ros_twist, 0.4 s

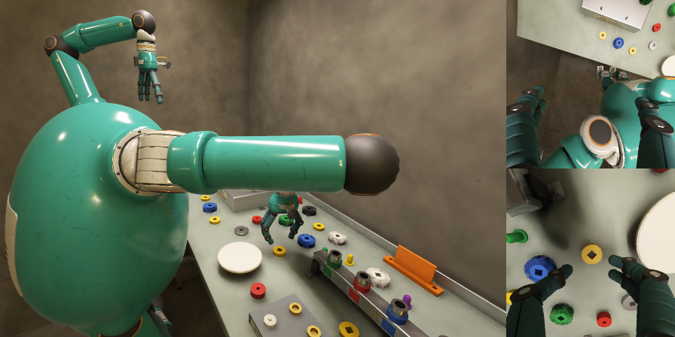R 352 -240 57, 1 2 -100, -89 46 0, 52, tips 0 -35 145, 12 34 147, -12 34 146. L 189 265 427, 0 0 -100, 0 -100 0, 126, tips 0 75 145, 12 -74 147, -12 -74 147. Base. Camera -141 -648 489, 63 70 -33, 75 -66 3

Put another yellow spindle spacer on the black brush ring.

right_twist: {linear: {x: -0.009, y: -0.012, z: -0.016}, angular: {x: -0.04, y: 0.00, z: -0.05}}
right_gripper: {position: 0.052}
right_thumb: {thumb_x: 0.000, thumb_y: 0.000, thumb_z: 0.000}
right_index: {index_x: 0.000, index_y: 0.000, index_z: 0.000}
right_middle: {middle_x: 0.000, middle_y: 0.000, middle_z: 0.000}
left_twist: {linear: {x: 0.000, y: 0.000, z: 0.000}, angular: {x: 0.00, y: 0.00, z: 0.00}}
left_gripper: {position: 0.126}
left_thumb: {thumb_x: 0.000, thumb_y: 0.000, thumb_z: 0.000}
left_index: {index_x: 0.000, index_y: 0.000, index_z: 0.000}
left_middle: {middle_x: 0.000, middle_y: 0.000, middle_z: 0.000}
cmd_vel: {linear: {x: 0.000, y: 0.000}, angular: {z: 0.000}}
